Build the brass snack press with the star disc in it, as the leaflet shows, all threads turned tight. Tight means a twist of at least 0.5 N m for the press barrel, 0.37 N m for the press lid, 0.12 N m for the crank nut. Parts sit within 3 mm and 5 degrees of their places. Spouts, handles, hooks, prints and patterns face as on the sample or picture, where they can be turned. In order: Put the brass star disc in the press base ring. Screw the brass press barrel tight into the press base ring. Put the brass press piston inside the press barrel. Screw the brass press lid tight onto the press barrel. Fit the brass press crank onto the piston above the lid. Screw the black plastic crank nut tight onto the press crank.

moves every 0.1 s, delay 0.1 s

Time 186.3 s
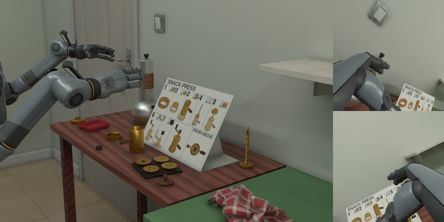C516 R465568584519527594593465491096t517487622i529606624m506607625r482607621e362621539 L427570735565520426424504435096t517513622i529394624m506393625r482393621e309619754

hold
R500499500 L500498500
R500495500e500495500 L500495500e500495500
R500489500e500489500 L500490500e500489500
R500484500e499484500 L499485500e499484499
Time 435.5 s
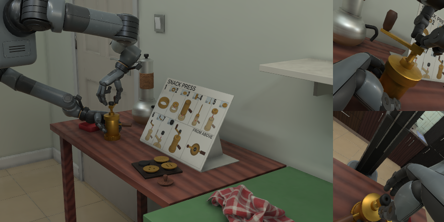C516 R442612695499600501414500449033t517522623i526571625m506571625r487540566e463531630 L441644695554547430420500439049t517487623i526421625m506420625r486457557e316581712

R502500500500448499500
R502500500500448498500
R501500500500448498500e492492514
R501500501500451498500
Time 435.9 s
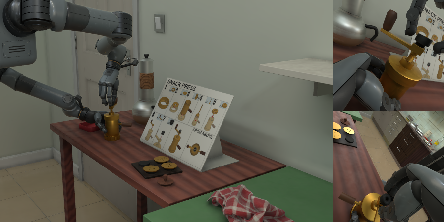C516 R443612695499600501483500401033t517522623i526571625m506571625r487540566e457529641 L441644695554547430420500439049t517487623i526421625m506420625r486457557e317581712

R501499501500460499500
R500500500500473500500
R501500500500487500500
hold
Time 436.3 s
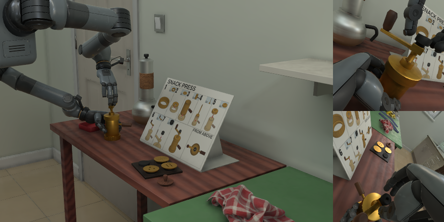C516 R443612695500600500532500405033t517522623i526571625m506571625r487540566e456527642 L441644695554547430420500439049t517487623i526421625m506420625r486457557e317581712

hold
hold
Rt500504500i500495500m500496500
Ri499494500m500495500
Rt500504500i499494500m500495500
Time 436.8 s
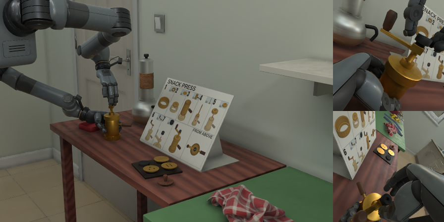C516 R443612695500600500535500406031t517523623i526570625m506570625r487540566e456527642 L441644695554547430420500439049t517487623i526421625m506420625r486457557e317581712

Rt500503501i499494500m500495500
Rt500503501i499494500m500495500
Rt500504500i499494500m500495500
Rt500501500i500499500m500495500
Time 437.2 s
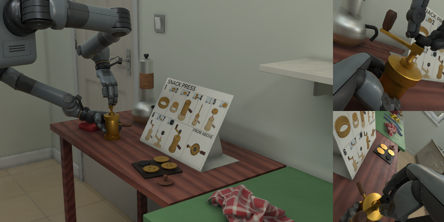C516 R443612695500600500535500406019t517527624i525563625m506563625r487540566e456527642 L441644695554547430420500439049t517487623i526421625m506420625r486457557e317581712

Rt500504499i500497499m500499500
Rt502519494i499490496m500493496r500500499
R500501500t504533487i499483493m500487493r500500497
R500502500t505537484i498480492m500484492
R500503500m500484492r500500497
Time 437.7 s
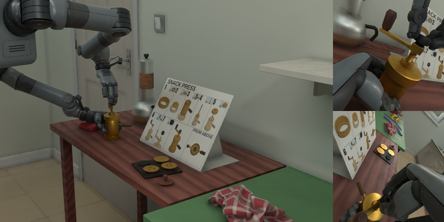C516 R443612695500600500535500406015t517529623i525561625m506561624r487540565e456527642 L441644695553547430420500439049t517487623i526421625m506420625r486457557e317581712

R500505500t505536484i498480492r500500497
R499507500500501500500t506540480i498478490m500482490r500500497
R499507499500509500500r500500497
R499508499500519500500r500500497
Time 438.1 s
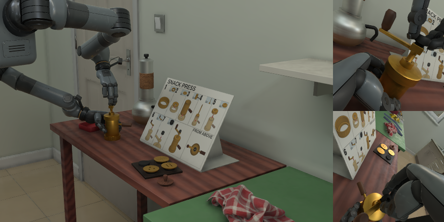C516 R443612695501600500534500406013t517530623i525560625m506561624r487540561e456528643 L440644695554547430421500439049t517487623i526421625m506420625r486457557e317580712

R500509499500529500500t506539481i498479491e498509501
R499509499500536501500e500508497
R499509499500540501500r500501499e502510494
R499509499500541501500e504510491
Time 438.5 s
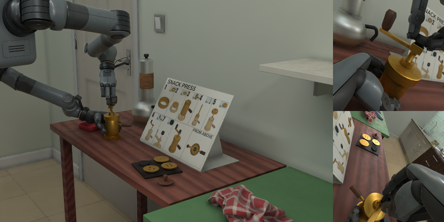C516 R443613695501600501496501400013t514531623i525559624m506562624r487540558e456530642 L440644695554547430420500439049t517487623i526421625m506420625r486457557e317581712

R498509499500542501500e506510488
R498509500500542501500t509539481r500501499e508508484
R498509500500541501500e510506480
R498509501500541501500e511505477 Le499502498
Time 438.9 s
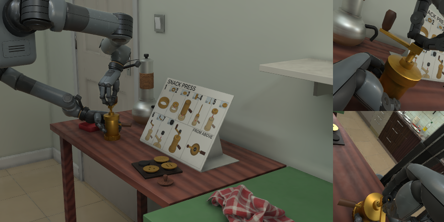C516 R443613694501600501440501420012t510531622i524557624m506563624r487541557e459532637 L440644694553547430420500440049t516487623i526421625m506420625r486457557e317581713

R498509501500542501500e512504474
R499508501500541500500 Le500500498
R500508501500534500500
R500508502500527500500
